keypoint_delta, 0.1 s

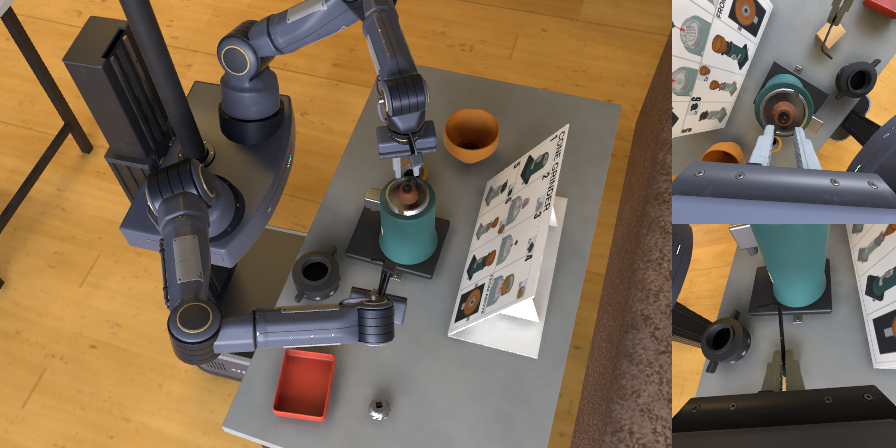R -39 1377 708, 1 77 63, 97 15 -20, 4. L 33 1214 905, 0 100 1, -100 0 -8, 26. Base. Camera 1503, -8 84 54, 100 9 0

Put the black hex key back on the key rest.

R493518487491506491480509490 L500500500 B500500500
